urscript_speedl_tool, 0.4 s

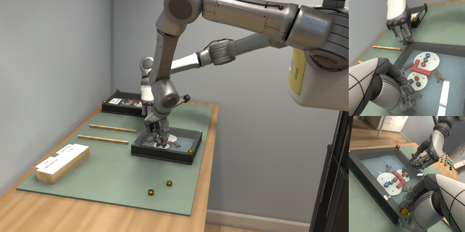R -63 566 1447, 0 100 -1, 7 -1 -100, 13, tips 16 36 134, 27 64 136, 7 66 136, -11 45 61. L -8 565 1236, 25 97 1, 60 -15 -79, 5, tips 17 -40 135, 26 -61 135, 7 -61 135, -11 -43 71. Base. Camera 635, 2 35 94, 100 -6 0

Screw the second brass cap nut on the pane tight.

speedl(in_tool([-0.004, 0.003, 0.007, 0.00, 0.00, -1.62]), a=5) # right
rq_move(205) # right
set_thumb([-0.001, -0.008, 0.000]) # right
set_index([-0.001, 0.014, -0.001]) # right
set_middle([0.000, 0.012, -0.002]) # right
set_ring([0.000, 0.000, 0.000]) # right
speedl(in_tool([-0.001, 0.000, 0.000, 0.00, 0.00, 0.00]), a=5) # left
rq_move(221) # left
set_thumb([0.000, 0.000, 0.000]) # left
set_index([0.000, 0.000, 0.000]) # left
set_middle([0.000, 0.000, 0.000]) # left
set_ring([0.000, 0.000, 0.000]) # left
set_base([0.000, 0.000, 0.000])
